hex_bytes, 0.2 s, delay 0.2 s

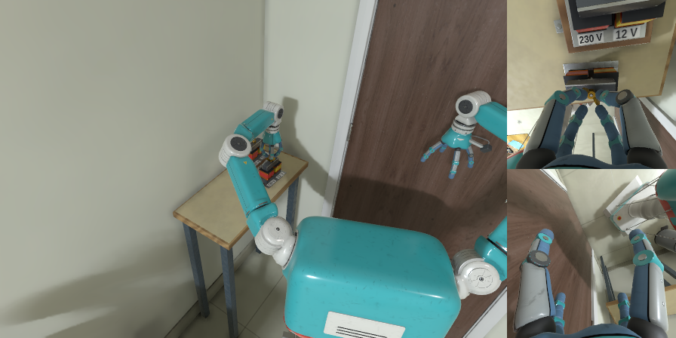R 643 679 876, 0 100 0, -97 0 22, 126, tips 0 -73 123, 72 0 123, 0 72 123, -72 0 123. L 74 859 1162, 0 100 0, -4 0 100, 21, tips 0 17 123, 17 0 124, 0 -17 123, -17 0 123. Base. Camera 986, 0 63 78, 100 0 0

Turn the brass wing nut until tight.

80080080080080080000080080080080080080080080080080080080080180C87B8017FC605D50800800800800800800800800800800800800800800800
